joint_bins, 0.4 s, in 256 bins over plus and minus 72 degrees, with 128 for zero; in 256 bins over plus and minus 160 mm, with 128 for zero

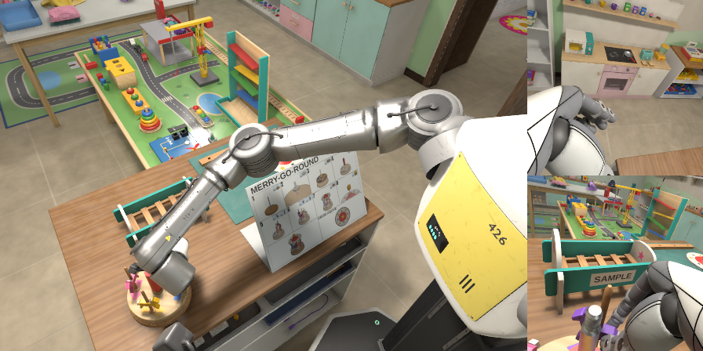R joints 66 30 -79 57 -137 97 -23, 713 -263 112, 34 -16 -93, -27 -96 7, 0, tips 17 38 134, 18 61 136, 7 48 68, -11 46 61. L joints 66 58 -27 100 -107 83 -84, 658 139 558, 13 -73 -67, -86 -42 30, 104, tips 9 10 133, 25 -112 135, 7 -113 135, -11 -113 131. Torso joints 848. Base. Camera 540 265 1009, -13 -67 -73, -99 16 3

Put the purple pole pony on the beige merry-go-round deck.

128 127 128 127 128 127 128 1 123 116 132 126 141 133 128 128 128 128 128 128 128 128 128 128 128 128 128 255 128 128 128 128 128 128 128 128 128 128 128 128 128 128 128 128
